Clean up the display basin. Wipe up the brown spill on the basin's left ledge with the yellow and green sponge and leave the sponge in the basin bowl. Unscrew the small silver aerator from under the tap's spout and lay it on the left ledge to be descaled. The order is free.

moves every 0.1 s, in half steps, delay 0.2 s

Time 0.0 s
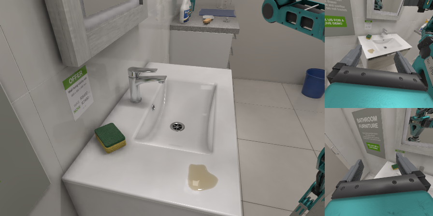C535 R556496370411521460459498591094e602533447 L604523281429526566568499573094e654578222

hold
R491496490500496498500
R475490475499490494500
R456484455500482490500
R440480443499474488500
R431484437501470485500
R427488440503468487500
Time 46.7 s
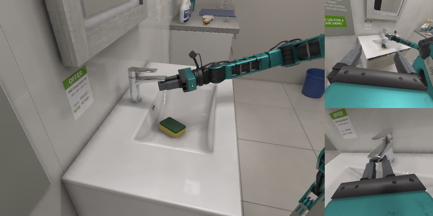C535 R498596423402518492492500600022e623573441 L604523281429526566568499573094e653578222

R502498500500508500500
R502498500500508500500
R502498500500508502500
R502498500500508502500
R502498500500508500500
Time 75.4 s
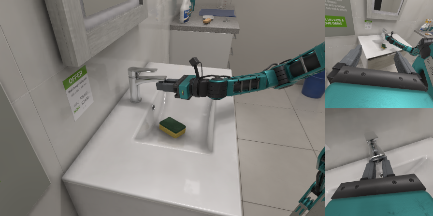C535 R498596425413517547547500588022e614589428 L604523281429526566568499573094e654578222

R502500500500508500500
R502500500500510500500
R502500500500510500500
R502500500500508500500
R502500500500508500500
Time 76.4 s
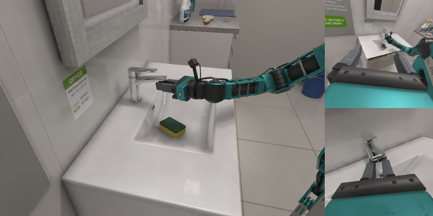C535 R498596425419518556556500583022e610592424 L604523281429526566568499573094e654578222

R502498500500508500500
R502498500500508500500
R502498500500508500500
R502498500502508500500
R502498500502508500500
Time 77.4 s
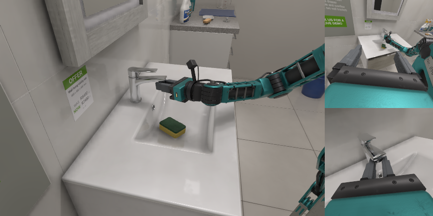C535 R498596425425518564565500576022e607595420 L604523281429526566568499573094e654578222

R502500500500508500500
R502498500500508500500
R502498500502508500500
R502498500500510500500
R502498500500510500500
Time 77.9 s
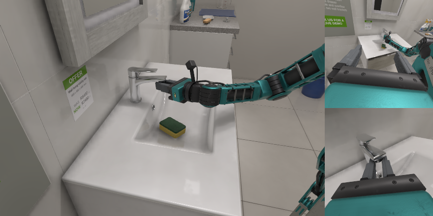C535 R498596426428518568569500573022e605595418 L604523281429526566568499573094e654578222

R502498500502508500500
R502498500500508500500
R502500500500508500500
R502498500502508500500
R502498500502510500500
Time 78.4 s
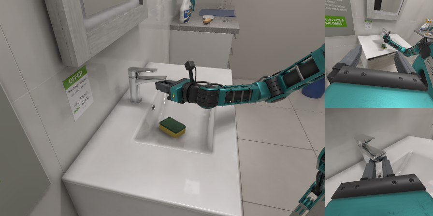C535 R499596426432518571573500569022e603596416 L604523281429526566568499573094e654578222

R502498500500510500500
R502498500500508500500
R502498500500508502500
R502498500500508502500
R502500500500508500500
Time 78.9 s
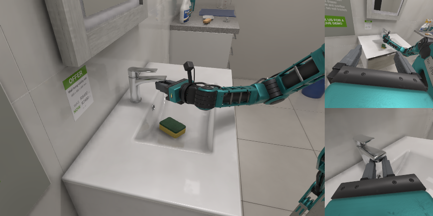C535 R499596426436518575576500565021e601597414 L604523281429526566568499573094e654578222

R502500500500508500500
R502500500500508500500
R502500500500508500500
R502500500500508500500
R502500500500508500500
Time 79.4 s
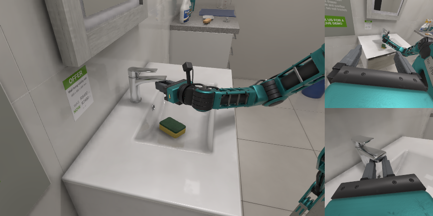C535 R499596426440517578580500561021e599597411 L604523281429526566568499573094e654578222

R502500500500508500500
R502500500500508500500
R502500500500508500500
R502500500500508500500
R502500500500508500500
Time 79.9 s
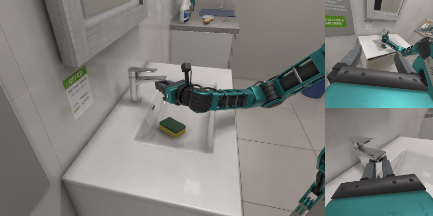C535 R499596426445517581583500556022e597598409 L604523281429526566568499573094e654578222

R502500500500508500500
R502500500500508500500
R501500498500508500500
R501500498500508500500
R501500498500508500500
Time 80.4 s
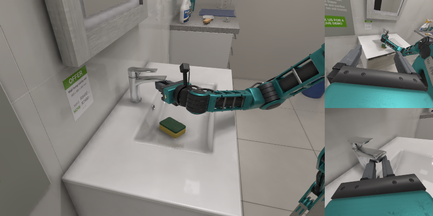C535 R499596426449517584586500552022e595598407 L604523281429526566568499573094e654578222

R501500498500508500500
R501500498500508500500
R501500498500506500500
R501500498500506500500
R501500498500508500500
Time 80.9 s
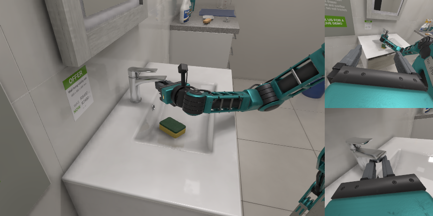C535 R499596426454517587589499546022e592598405 L604523281429526566568499573094e654578222

R501500498500508500500
R501500498500506500500
R501500498500506500500
R501500498500508502500
R501500498500508502500
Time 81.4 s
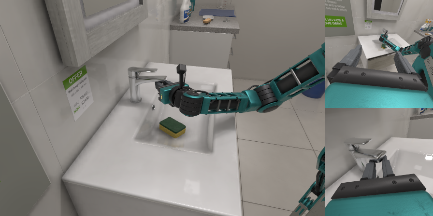C535 R499596426459517589591499542022e590598403 L604523281429526566568499573094e654578222

R501500498498506500500
R501500498498506500500
hold
hold
R501500498500502500510
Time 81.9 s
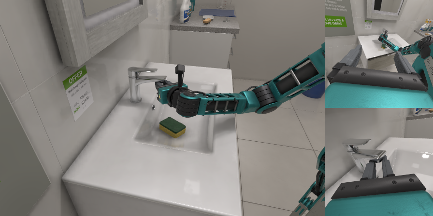C535 R499596426463517591593500537021e588598401 L604523281429526566568499573094e654578222

hold
hold
hold
R498498499500498502500
R498498499500490502500
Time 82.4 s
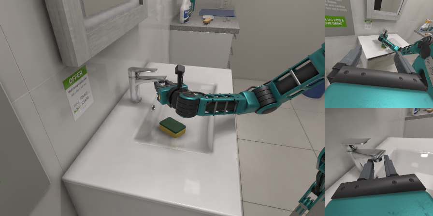C535 R500596426465518592593500536031e588598400 L604523281429526566568499573094e654578222

R498498499500480500500
R498498499500472500500
R498498499500466500500
R498498499500462500500
R498500499500462500500
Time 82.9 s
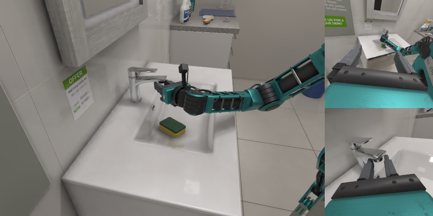C535 R499596426450518585586500551031e593598405 L604523281429526566568499573094e654578222

R497500497500462502500
R497500497500462502500
R498502499500462500500
R498502499500462500500
R499500496500462500500
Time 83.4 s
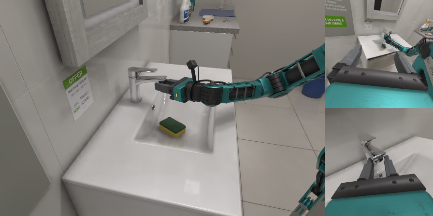C535 R498596425423517561562500578031e607594420 L604523281429526566568499573094e654578222

R499500496500462500500
R497500497500462500500
R499500496500462500500
R499500496500462500500
R499500496500462500500
